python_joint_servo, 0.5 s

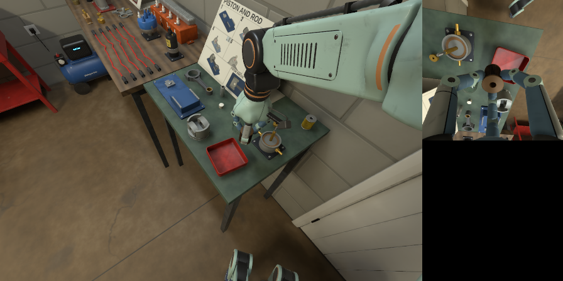R joints -33 12 99 -7 61 -86, 386 243 137, 0 0 -100, -53 85 -1, 32, tips 0 -24 146, 21 12 146, -20 11 146. Torso joints 194. Base. Camera 44 233 580, 52 18 -83, 33 -94 0
arm.servo_j([-0.572, 0.207, 1.720, -0.120, 1.062, -1.507])
arm.gripper.move(0.032)
arm.move_thumb(0.000, -0.024, 0.146)
arm.move_index(0.021, 0.012, 0.146)
arm.move_middle(-0.020, 0.011, 0.146)
torso.move(0.194)
base.move(0.000, 0.000, 0.000)

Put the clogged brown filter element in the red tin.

arm.servo_j([-0.674, 0.264, 1.813, -0.147, 0.923, -1.308])
arm.gripper.move(0.017)
arm.move_thumb(0.000, -0.016, 0.143)
arm.move_index(0.011, 0.006, 0.141)
arm.move_middle(-0.009, 0.005, 0.141)
